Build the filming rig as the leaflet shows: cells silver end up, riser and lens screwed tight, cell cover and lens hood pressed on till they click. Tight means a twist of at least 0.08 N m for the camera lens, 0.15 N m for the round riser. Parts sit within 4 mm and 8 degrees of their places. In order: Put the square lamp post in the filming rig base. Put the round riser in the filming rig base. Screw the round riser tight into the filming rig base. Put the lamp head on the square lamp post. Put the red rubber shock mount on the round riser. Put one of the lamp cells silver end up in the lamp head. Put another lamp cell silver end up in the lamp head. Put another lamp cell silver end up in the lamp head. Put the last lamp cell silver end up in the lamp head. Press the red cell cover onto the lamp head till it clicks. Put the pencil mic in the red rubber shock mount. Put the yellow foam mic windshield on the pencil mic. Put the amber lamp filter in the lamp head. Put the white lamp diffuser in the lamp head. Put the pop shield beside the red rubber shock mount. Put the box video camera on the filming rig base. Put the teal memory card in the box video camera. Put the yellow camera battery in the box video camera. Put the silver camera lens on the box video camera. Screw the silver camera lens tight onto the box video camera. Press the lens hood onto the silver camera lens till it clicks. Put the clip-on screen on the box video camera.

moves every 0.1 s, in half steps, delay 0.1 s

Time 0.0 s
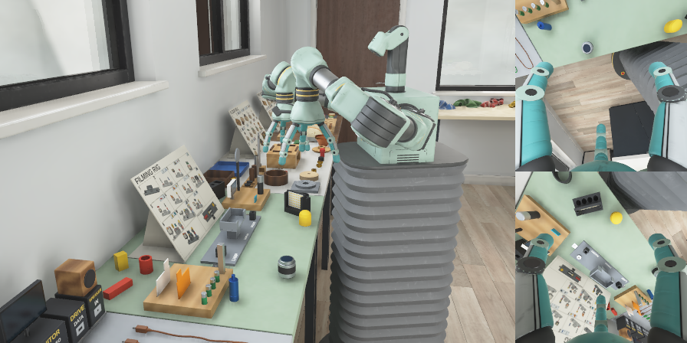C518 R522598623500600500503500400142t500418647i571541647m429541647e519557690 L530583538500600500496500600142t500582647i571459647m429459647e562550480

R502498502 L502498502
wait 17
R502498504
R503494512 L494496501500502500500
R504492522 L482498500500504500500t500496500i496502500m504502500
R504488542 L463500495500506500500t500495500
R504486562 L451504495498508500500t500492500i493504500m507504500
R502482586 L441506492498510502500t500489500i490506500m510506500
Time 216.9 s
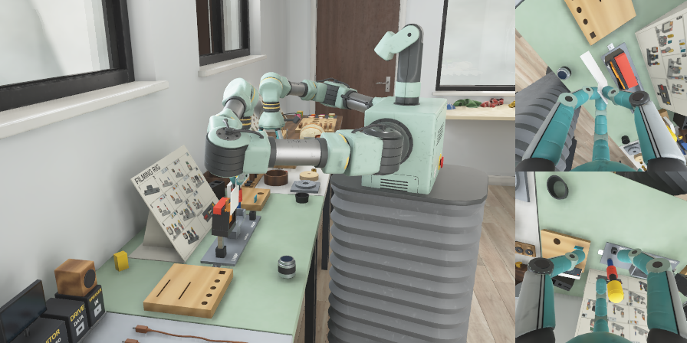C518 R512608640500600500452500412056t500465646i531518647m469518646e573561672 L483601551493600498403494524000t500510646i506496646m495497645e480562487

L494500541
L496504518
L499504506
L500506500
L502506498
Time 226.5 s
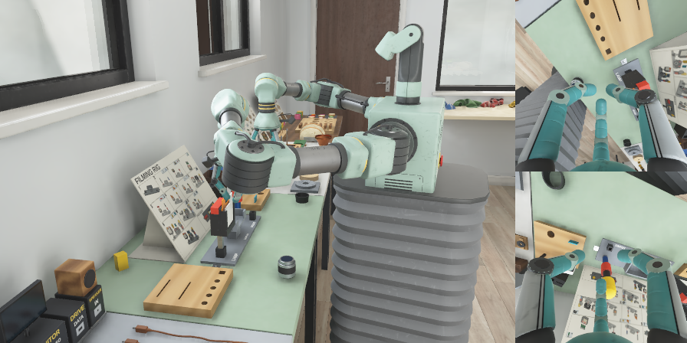C518 R506608634500600500460500408056t500465646i531518647m469518646e562561672 L482607523500600501401500516018t500517646i515492646m485492646e498566455

B498480566
B497478571
B497477576
B498476579
B498476580
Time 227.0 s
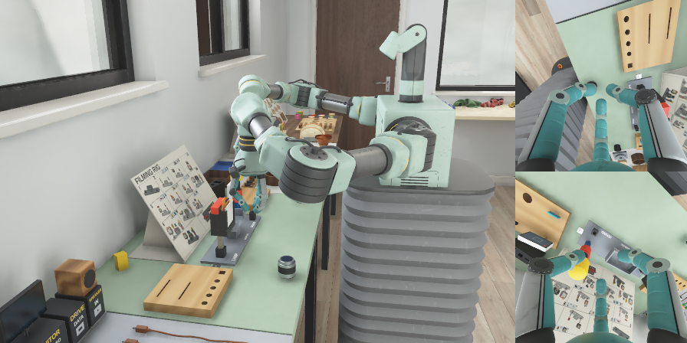C518 R492608615500600500485500401056t500465646i531518647m469518646e535561666 L497607502499600500400499490018t500517646i515492646m485492646e531566440

L502498502 B498476579
B497477576
B497479572
B498480566
B498482558
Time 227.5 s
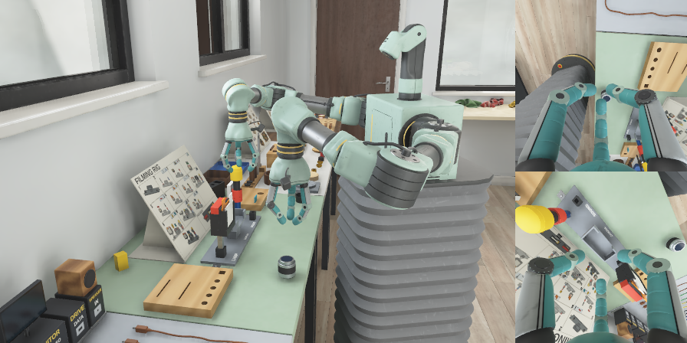C518 R482608591500600500513500401056t500465646i531518647m469518646e510561652 L519607485499600500407499463018t500517646i515492646m485492646e568566434

B498485549
B499488540
B499491529
B499495517
hold
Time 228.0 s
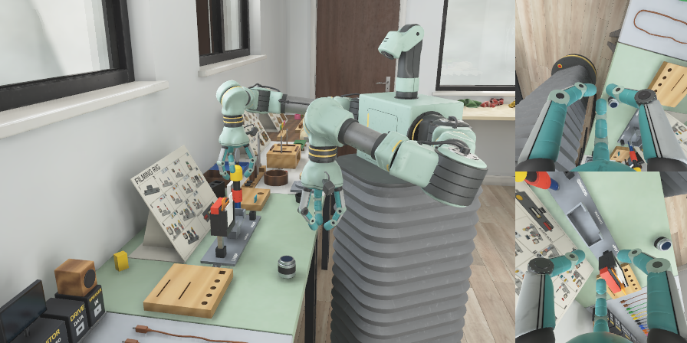C518 R480608578500600500528500404056t500465646i531518647m469518646e500561644 L532607478499600500414499449018t500517646i515492646m485492646e586566435

hold
hold
hold
hold
R503492512500496500500
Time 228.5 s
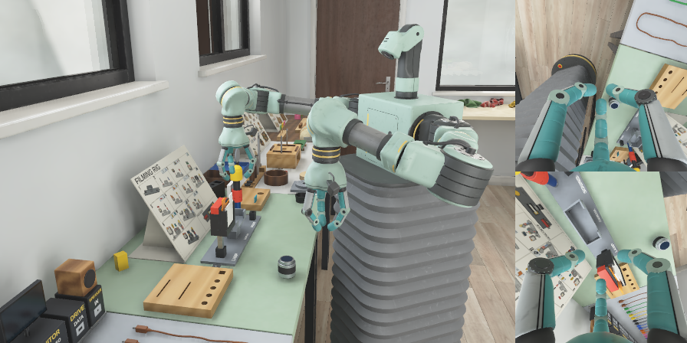C518 R480608577500600500529500404056t500465646i531518647m469518646e500561644 L532607477499600500414499449018t500517646i515492646m485492646e586566435

R502486522500492500500
R502474542500486500500
R504466564500480500500t500503500i497498500m503499500
R505460592500472500500t500504499i494497499m505497499
R505460612500466500500t500503500i498498500m502499500
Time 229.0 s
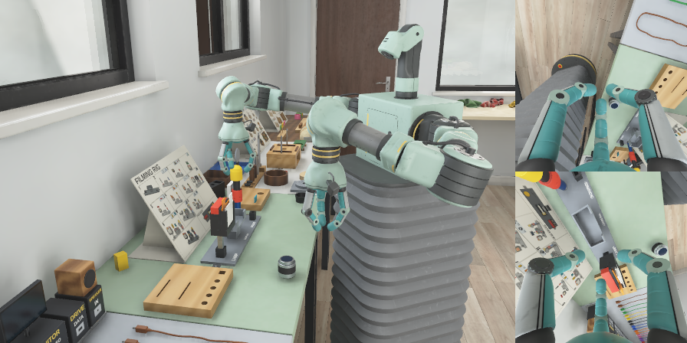C518 R480603586500600500539500408053t500466646i530517647m470517646e503556654 L532607477499600500414500449018t500517646i515492646m485492646e586566435

R504464628500464500500i498499500m502499500
R503470634500466500500t500506499i493496498m507496498
R503476636500466500500t500504500i496498500m503498500
R503480636500466500500t500504501i497498501m503498501
R503486636500466500500t500503501i498499501m501499501
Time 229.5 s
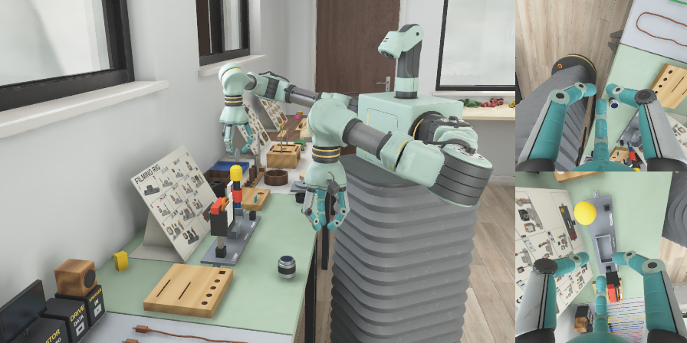C518 R479596616500600500563500422039t500472646i523514646m476514645e517552678 L532607478499600500414499449018t500517646i515492646m485492646e586566435

R505490636502468500500t500504500i497498500m503498500
R505496638502468500500t500505500i496498500m504498500
R503500638502468500500m504498500
R503506636500468500500t500503499i496497499m504498499
R503510634500468502500t500508497i489494496m510494496
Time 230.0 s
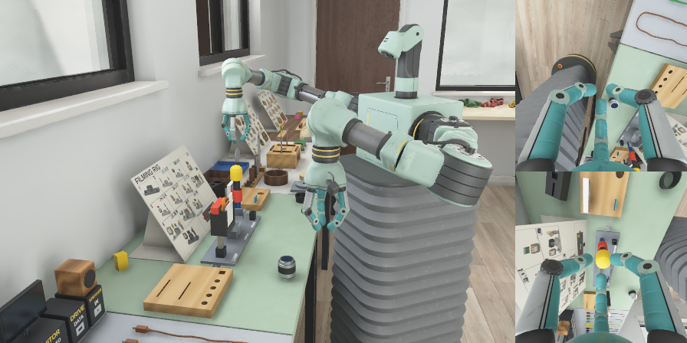C518 R479595649500600500581499441029t500478647i519511647m480512646e533555695 L532607478499600500414499449018t500517646i515492646m485492646e586566435

R505516634502470502500t500499500i500500501m500500501
R505522634502470500500t500498501i503502501
R504532628502470500500m496502502
R505542618502470500500
R505548596502474502500
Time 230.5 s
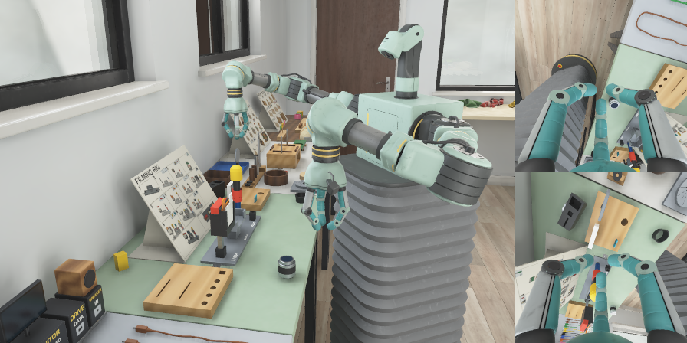C518 R479601680500600499593499463027t500479646i518511646m481511647e544561703 L532607478499600500414499449018t500517646i515492646m485492646e586566435

R503546574502480502500
R504538544502486500500
R504526524502492500500
R503512508
R502502502500498502500
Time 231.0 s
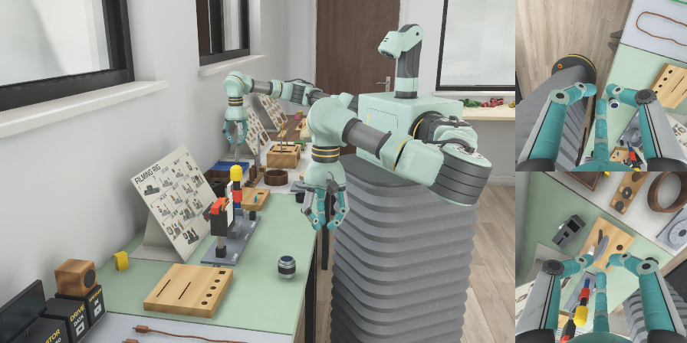C518 R479611694501600500597499475028t500479646i519511646m481511647e548565706 L532607478499600500414499449018t500517646i515492646m485492646e586566435

hold
hold
hold
hold
R502494496
R501494494
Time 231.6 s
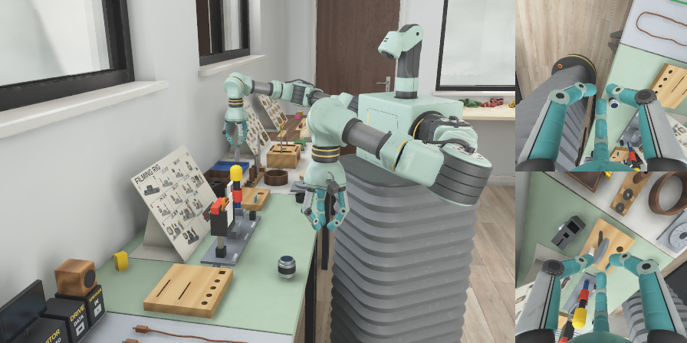C518 R479611694500600500597500476028t500479646i519511646m481511647e548565706 L532607478499600500414499449018t500517646i515492646m485492646e586566435

hold
hold
hold
R508506497
R510518497
R508534497500502500500
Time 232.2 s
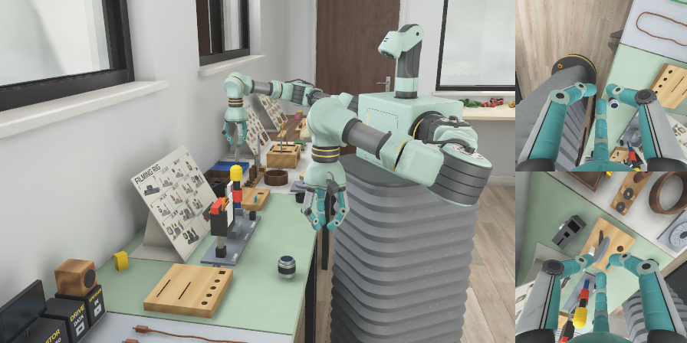C518 R479612694500600500597500476028t500479646i519511646m481511647e548565706 L532607478499600500414499449018t500517646i515492646m485492646e586566435

R506544497
R504542498
R504532498t500504500i497498500m504498500
R502516500i496498500
Rt500505500i496498500m504498500
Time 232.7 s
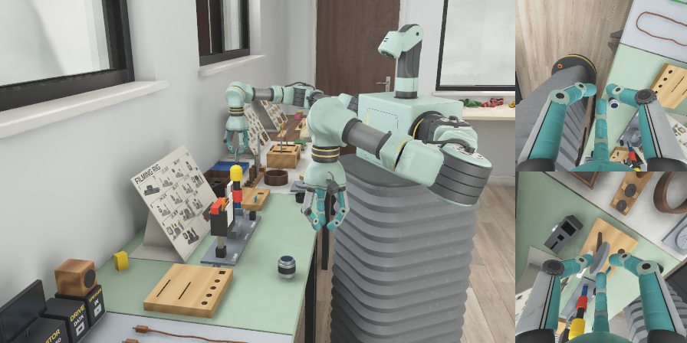C518 R480622693500600500597500475024t500481646i518510646m483510647e549568706 L532607478499600500414499449018t500517646i515492646m485492646e586566435

R502498500t500504500i496498500m504497500
Rt500504500i496497500m504497500
Rt500504500i496497500m504497500
Rt500504500i496497500m505498500
Rt500499500i496497500m505497500
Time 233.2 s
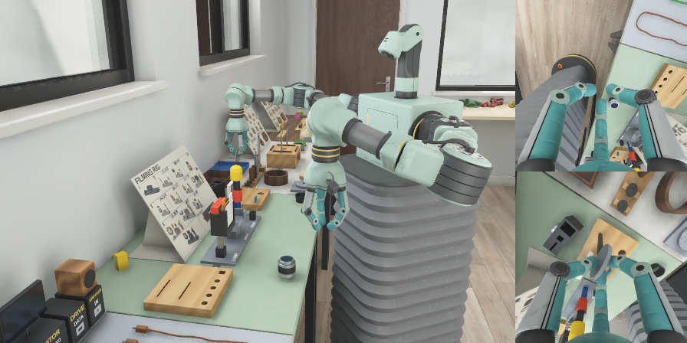C518 R480622694500600500597500475011t500487647i512507647m488507647e549568706 L532607478499600500414499449018t500517646i515492646m485492646e586566435

Rt500499500i495497500m500500499
R504488498i495497499m499500499
R504480498i494497499
R504468498t500505498i495497497m505497498
R504460500t500513493i487492490m515491491
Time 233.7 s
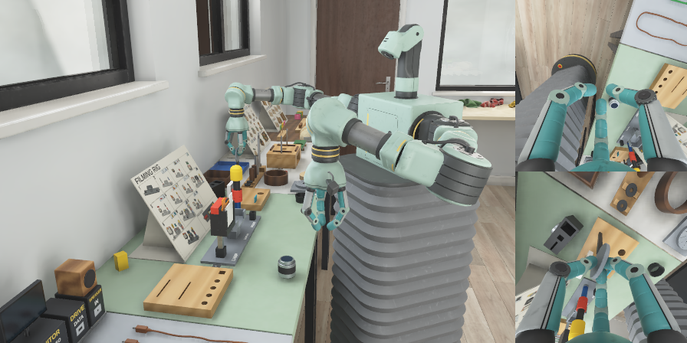C518 R480620693500600500597500475008t500485647i506505647m490506646e549567706 L532607478499600500414499449018t500517646i515492646m485492646e586566435

R502460500t500520488i480487483m523486484
R502468498t500521487i478485481m524486481
R502482498i479486482m522486482
R504490498t500520489i478486482
hold
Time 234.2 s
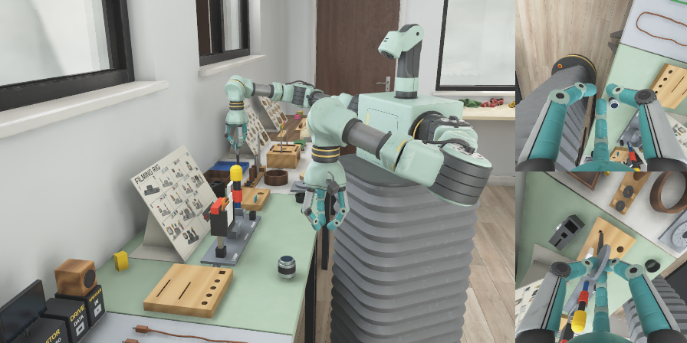C518 R480614693500600500597500475001t500488646i505504645m494504645e549566706 L532607478499600500414499449018t500517646i515492646m485492646e586566435

Rm522487483
hold
R504492496
R505486489
R512476477
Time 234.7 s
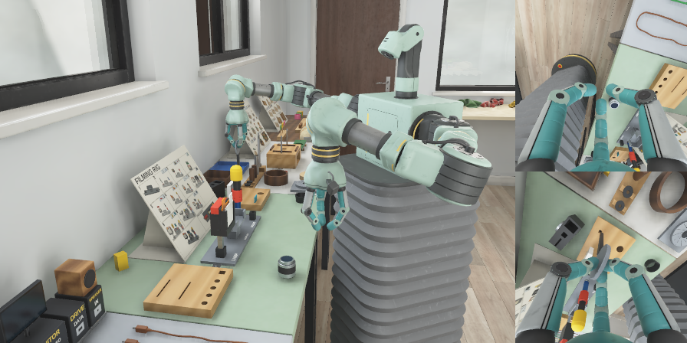C518 R480613693500600500597500475001t500488646i505504645m494504645e548566706 L532607478499600500414499449018t500517646i515492646m485492646e586566435

R523466464
R539460444
R553456427
R564458410
R567462399500500500500
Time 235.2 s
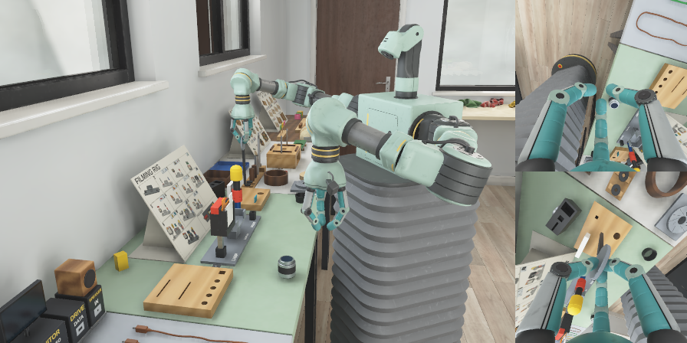C518 R489605679499600500597501475001t500488646i505504645m494504645e551566707 L532607478499600500414499449018t500517646i515492646m485492646e586566435

R564470388500502500500
R555478380e475476486
R542486375e458462476
R526492371
R508502371498500500500
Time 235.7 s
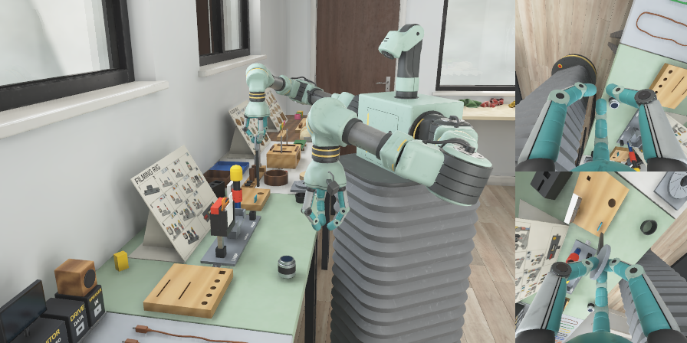C518 R500601652499600501597501474001t500488646i505504645m494504645e545560704 L532607478499600500414499449018t500517646i515492646m485492646e586566435

R490512370
R477520382
R469528401498502500500
R471534428
R480538456
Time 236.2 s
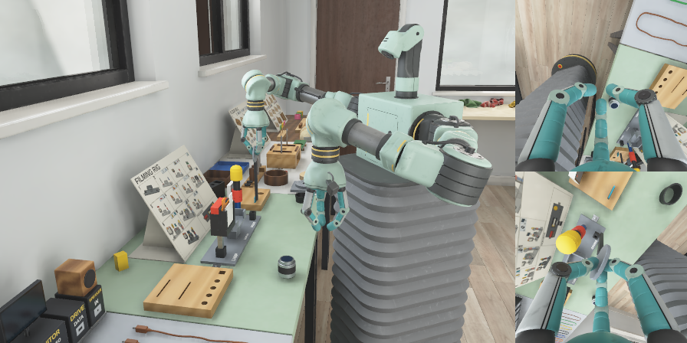C518 R496606627499600501596502474001t500488646i505504645m494504645e527555690 L532607477499600500414500449018t500517646i515492646m485492646e586566435

R490532479
R497520494
R500508500
R502504500
R502502500500500502500
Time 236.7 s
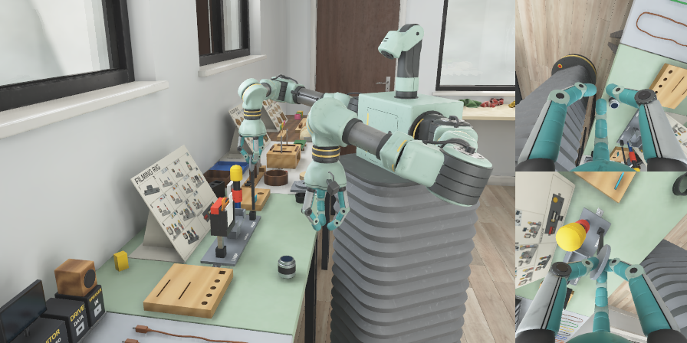C518 R494611624498600500596502474001t500488646i505504645m494504645e524557688 L532607478499600500414499449018t500517646i515492646m485492646e586566435

hold
R502498500
hold
R502498500
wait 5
R502498502
hold
hold
R502502502
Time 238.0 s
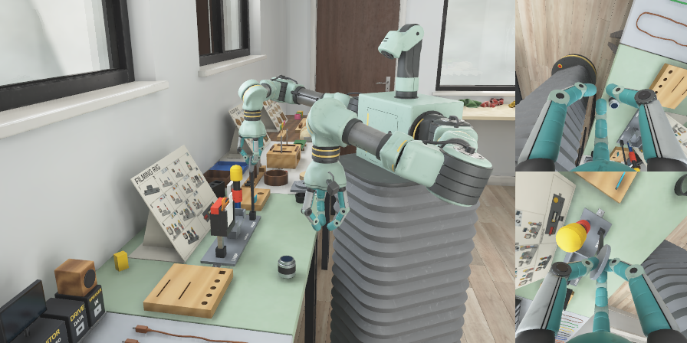C518 R494612624498600501596502474001t500488646i505504645m494504645e525557688 L532607478499600500414499449018t500517646i515492646m485492646e586566435

R500506504
R500506504
R500504502
R502502502
R502502500
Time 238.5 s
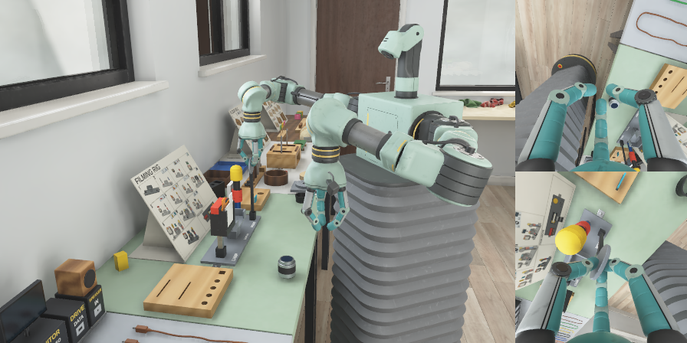C518 R493613625498600501596502474001t500488646i505504645m494504645e525558688 L532607478499600500414499449018t500517646i515492646m485492646e586566435

R504504500
R504504500
R502504500
R502504500
hold
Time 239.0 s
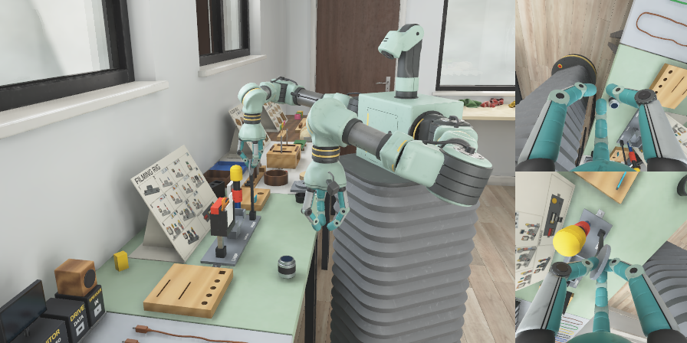C518 R493615625498600501596502474001t500488646i505504645m494504645e525559688 L532607478499600500414499449018t500517646i515492646m485492646e586566435

hold
hold
R502506502
R504516500
R504524500
R504526500
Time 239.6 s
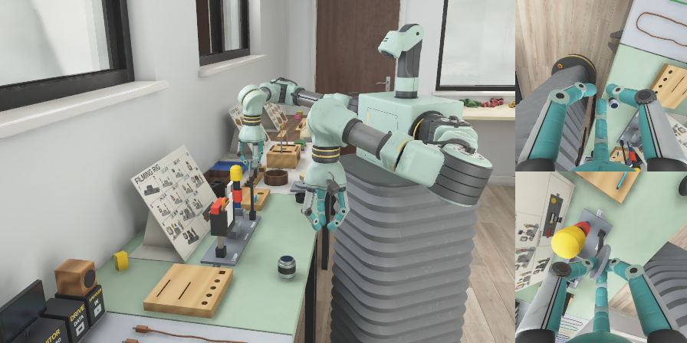C518 R494617625498600501596502474001t500488646i505504645m494504645e524560688 L532607478499600500414499449018t500517646i515492646m485492646e586566435

R502520500
R502514500t500515492i483489487m517489488
Rt500505497i494496496m506496496
Rt500499500i501500500m499500500
Rt500498500i502501500m498501500
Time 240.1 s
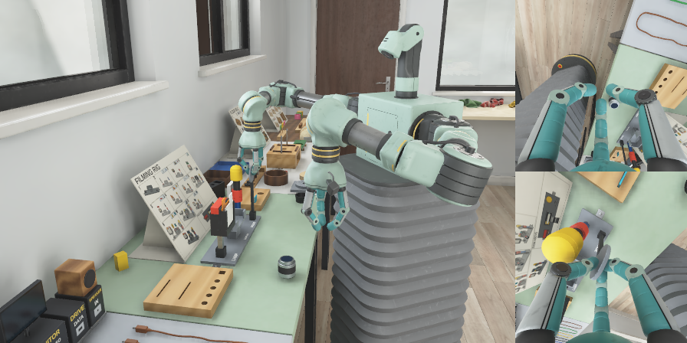C518 R494621624498600501596502474003t500487646i505504645m494505645e524562688 L532607478499600500414499449018t500517646i515492646m485492646e586566435

Rt500497500i503502500m497501500
Rt500497500i503502500m497502500
Rt500495500i509505501m494503501
Rt500497500i508504501m494503501
Rt500499500m495502501
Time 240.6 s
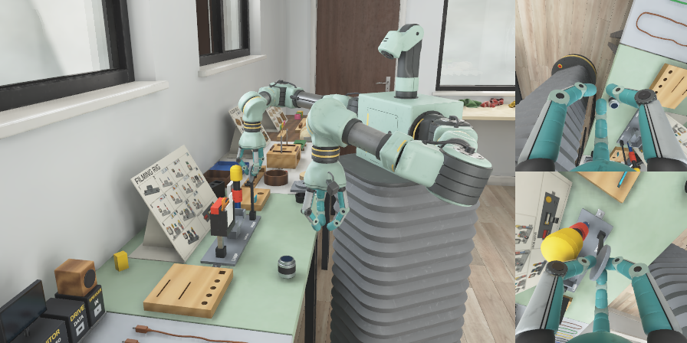C518 R493622625498600501596502474016t500481646i512508646m488508645e524562688 L532607478499600500414499449018t500517646i515492646m485492646e586566435

Rm497501501
hold
Rm499501500
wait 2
R504488502m499500500
R504476500
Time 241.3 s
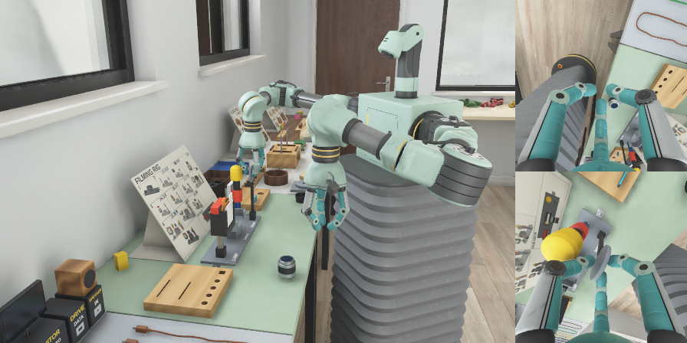C518 R494621625498600501596502474022t500481646i516510646m484510646e524562688 L532607478499600500414499449018t500517646i515492646m485492646e586566435

R504456500e499474494
R502444500500506500500
R499446508500534498500
R492456517498566496500
R481472530498592496500
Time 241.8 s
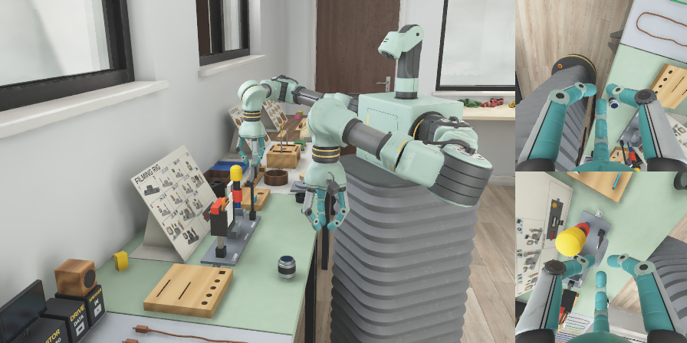C518 R493611626499600500589501455022t500481646i516510646m484509646e525557689 L532607478499600500414499449018t500517646i515492646m485492646e586566435

R470482543498602496500
R463492554500608496500
R459498560501608494500
R456504562503608494500
R454510567506608495500t500497500i503501500m497502500
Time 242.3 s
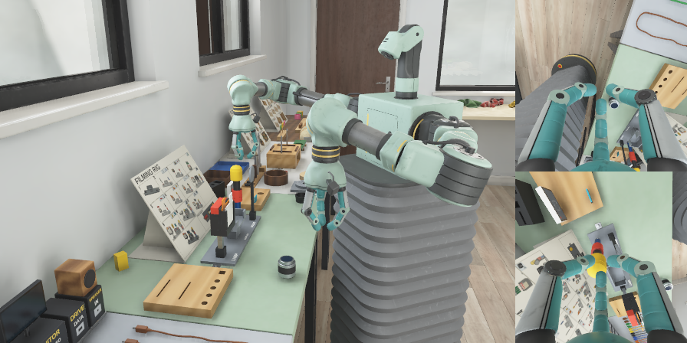C518 R484609638503600500524499403022t500481646i516510646m483509646e528560691 L532607478499600500414499449018t500517646i515492646m485492646e586566435

R452514569508606497500
R450518571510606497500t500496500i504502500m496502500e493504495
R449524573510606497500t500493500i507503500m494503500
R449528573510608499500t500496500i504502500m496502500
R451534575510608499500t500490500i509505500m491505500
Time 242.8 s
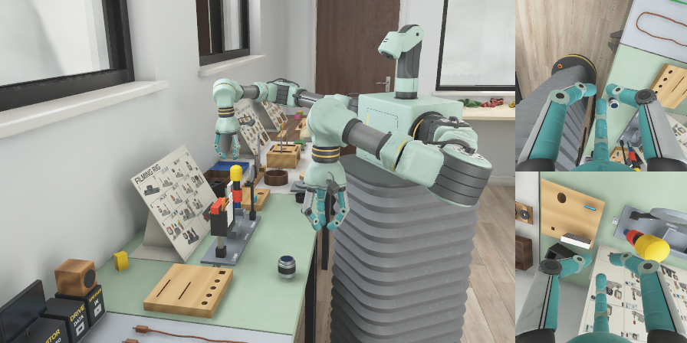C518 R471615655507600502440506420036t500474646i522513646m477513646e527562691 L532607478499600500414499449018t500517646i515492646m485492646e586566435

R451538575510608501500t500496500i504503500m496502500
R451546577512606501500t500489500i510506500m491506500
R451552577512606503500t500496500i504502500m496502500
R453558575511600505500t500490500i510505500m490506500
R458560570509592507500t500497500i504502500m496502500
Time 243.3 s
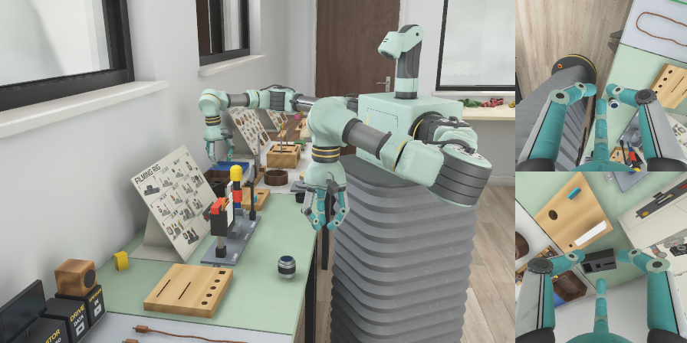C518 R459626673509600503401509495059t500462646i532518646m468518646e522569687 L532607478499600500414499449018t500517646i515492646m485492646e586566435

R467556559507574507500t500490500i510506500m491506500
R476546544505556508500t500487500i511507500m489507500
R483540532503540508500m490506500e488550483
R486538525501530508500e492568483
R490544527499528508500e494574482
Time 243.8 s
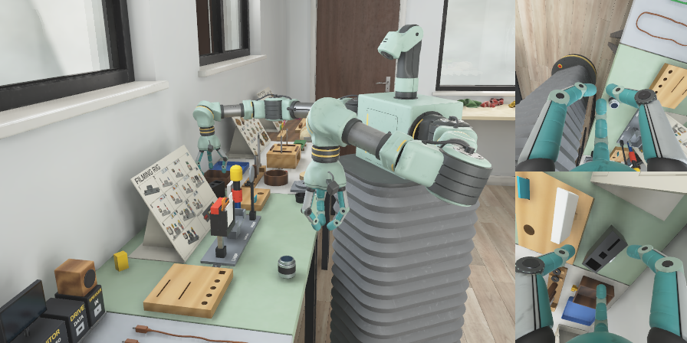C518 R452638683506600503408504540088t500448647i545526647m455526647e520579684 L532607478499600500414499449018t500517646i515492646m485492646e586566435

R493548529497526508500e498568482
R496542522497518508500e499554486
R499530514497510506500e501540488
R501512506499504506500e497524492
Re497510494
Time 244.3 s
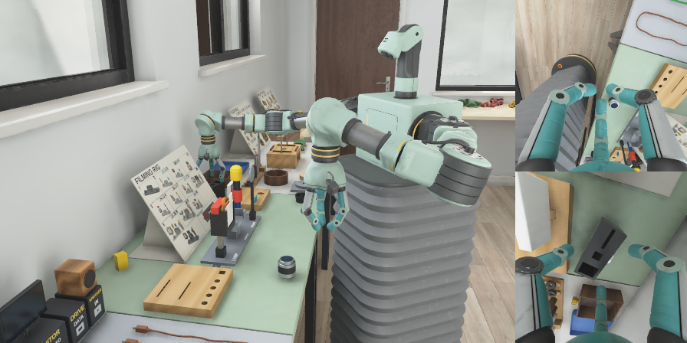C518 R450648688501600499415501552090t500447646i545526646m454527646e520591682 L532607478499600500414499449018t500517646i515492646m485492646e586566435

R504496498
hold
hold
R502504498502500500500
R500512498
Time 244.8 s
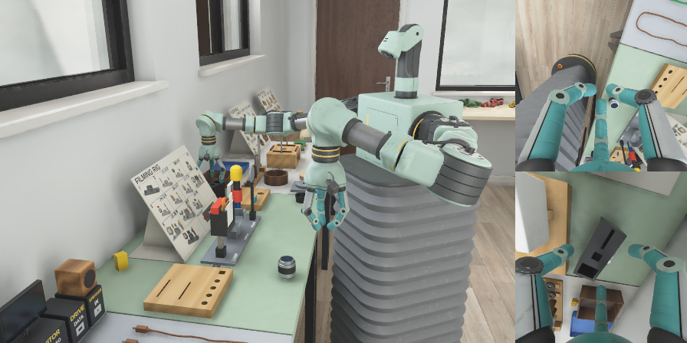C518 R450648688500600500415500552090t500447646i545526646m454527646e521591682 L532607478499600500414499449018t500517646i515492646m485492646e586566435

R500526498
R502532498
R504532498
R504522498t500504500i496498500m504498500
R504510500t500505500i496497500m504497500
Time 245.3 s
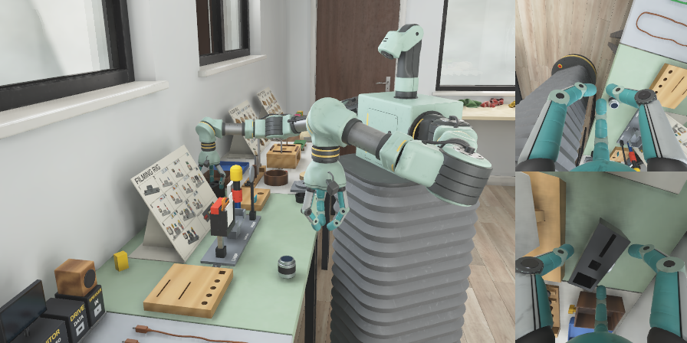C518 R450655688500600500415500552088t500448647i545526646m455526646e520594680 L532607478499600500414499449018t500517646i515492646m485492646e586566435

R504502500t500505500i496497500m504497500
Rt500505500i496497500m504497500
Rt500505500i496498500m504498500
Rt500505500i496498500m504498500
Rt500505500i496498500m504498500
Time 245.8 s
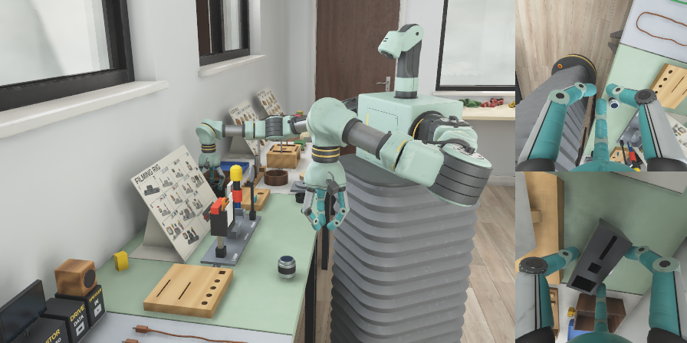C518 R450656688500600500415500552073t500456647i539522646m461522646e520595680 L532607478499600500414499449018t500517646i515492646m485492646e586566435

Rt500505500i496498500m504498500
Rt500505500i496498500m504498500
Rt500501500i496498500m504498500
Rt500499500i496497500m504498500
Ri496497500m504497500
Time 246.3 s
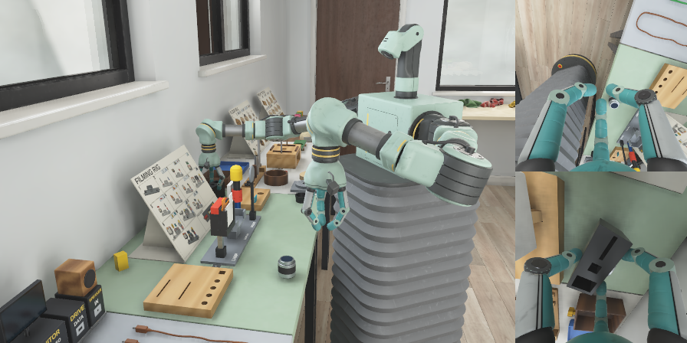C518 R450656688500600500415500552063t500459647i534520647m466520647e520595680 L532607478499600500414499449018t500517646i515492646m485492646e586566435

Ri501500500m504497500
Rm504497500
Rm504497500
Rm505497500
R504498498m505496500
Rt500511498i487493497m512492496
Rt500522494i474485490m523485489
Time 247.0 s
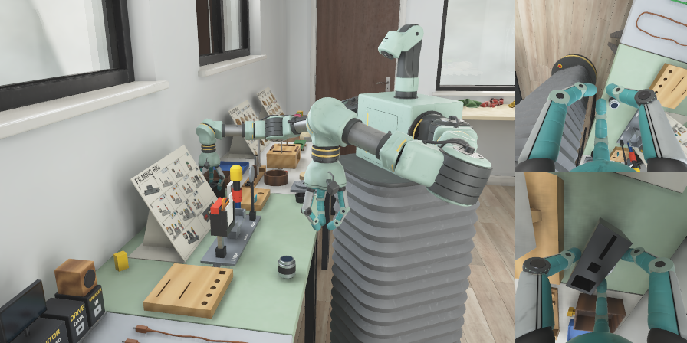C518 R450656688500600500415500552060t500459647i534520647m472518647e520595680 L532607478499600500414499449018t500517646i515492646m485492646e586566435

Rt500530489i468481483m530480481
Ri478482488m524480485
Rt500533488i479481488m524477484
R504494498t500531488
R504490498t500531489i480480488m523476484
R504484498
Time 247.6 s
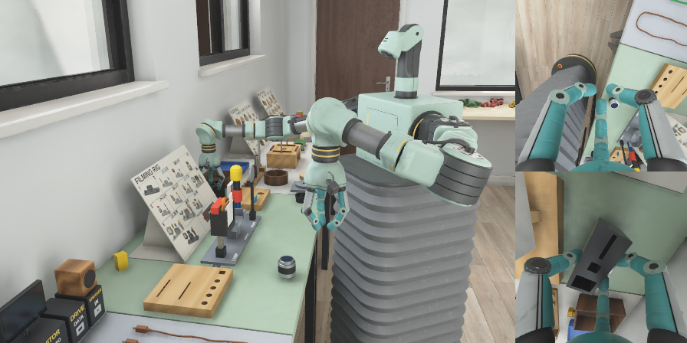C518 R450656688500600500415500552047t500461646i522517645m479517645e520595680 L532607478499600500414499449018t500517646i515492646m485492646e586566435

R504474500i480479487m522475483
R504464500
R504466498
R504470498i482479488m521474484
R504480498
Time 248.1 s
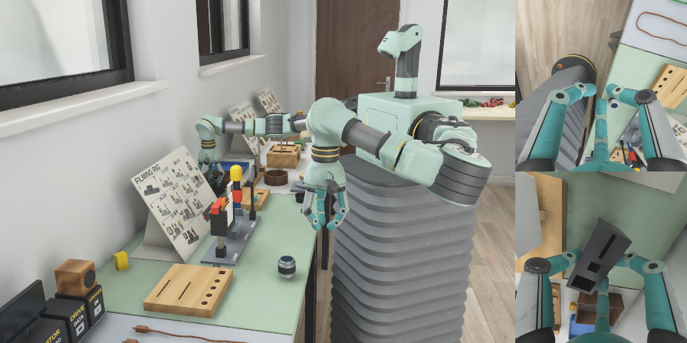C518 R450651688500600501415500552047t500460646i522516645m479516645e520592681 L532607478499600500414499449018t500517646i515492646m485492646e586566435

hold
Ri483479488m520474484
hold
Rt500532488i484479489m519473484
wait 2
R506492495i486479490m518473485
hold
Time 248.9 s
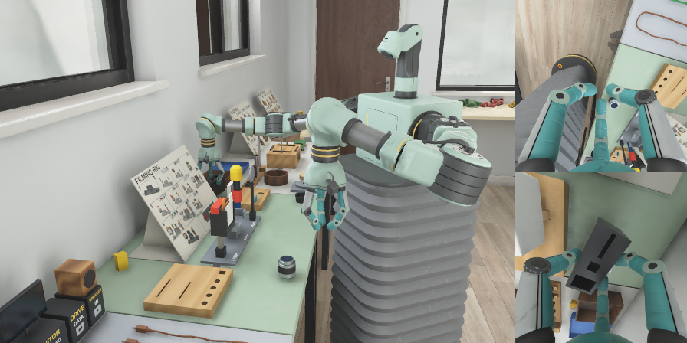C518 R450650688500600501415500552047t500460647i523515645m479516645e520592681 L532607478499600500414499449018t500517646i515492646m485492646e586566435

Ri487479490m517472485
hold
hold
R506484495500496500500i488480491m515472485
R507472491500488500500
R508450483500478500500
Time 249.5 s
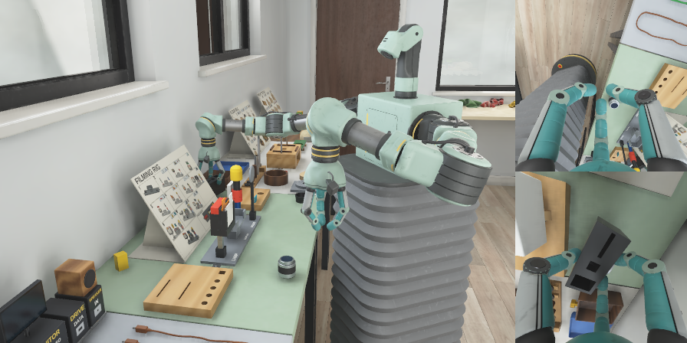C518 R450648687500600501413500550046t500459647i523515645m479515645e521591682 L532607478499600500414499449018t500517646i515492646m485492646e586566435

R510432475500468500500i489479491m515473486
R513408463500452500500
R518392452500440498500i490478491
R520384438498428498500
R523384427498422498500e494432503
